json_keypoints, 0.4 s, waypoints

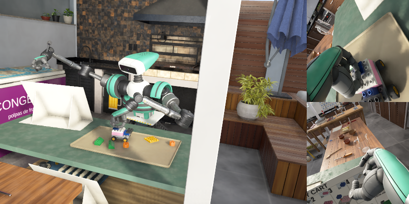R 579 -422 338, 20 80 -57, 97 -25 -1, 22, tips 16 21 106, 17 73 107, 6 44 74, -10 40 66, -22 39 59. L 529 174 62, 18 8 -98, -49 87 -2, 0, tips 18 -39 104, 20 -50 104, 7 -45 61, -10 -44 54, -23 -42 49. Base. Camera 1514 989 568, -83 -49 -25, -52 85 7
{"right": {"points": [554.7, -517.2, 406.7, 558.0, -416.3, 338.6, 599.0, -426.8, 338.1], "thumb": [16.4, 21.1, 106.3], "index": [16.7, 73.2, 107.2], "middle": [6.4, 43.5, 74.2], "ring": [-9.9, 40.4, 65.9], "little": [-21.7, 39.1, 59.5]}, "left": {"points": [507.1, 165.0, 179.8, 524.3, 183.1, 62.0, 534.1, 165.7, 62.5], "thumb": [17.8, -38.6, 104.0], "index": [19.8, -50.3, 104.4], "middle": [6.8, -45.2, 61.0], "ring": [-10.1, -43.7, 54.4], "little": [-22.6, -42.2, 49.3]}, "base": [0.0, 0.0, 0.000]}

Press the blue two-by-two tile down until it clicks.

{"right": {"points": [556.3, -516.9, 406.2, 559.4, -415.9, 338.1, 600.8, -426.5, 337.6], "thumb": [16.4, 20.9, 106.3], "middle": [6.4, 43.5, 74.3], "ring": [-9.9, 40.4, 66.0], "little": [-21.5, 39.1, 58.9]}, "left": {"points": [508.4, 164.7, 179.5, 524.5, 183.3, 61.6, 534.3, 165.9, 61.9], "thumb": [20.8, -60.7, 90.0], "index": [23.9, -32.3, 92.3], "middle": [6.2, -44.4, 65.9], "ring": [-10.1, -41.7, 59.4], "little": [-21.0, -41.0, 53.3]}, "base": [0.0, -0.1, 0.000]}
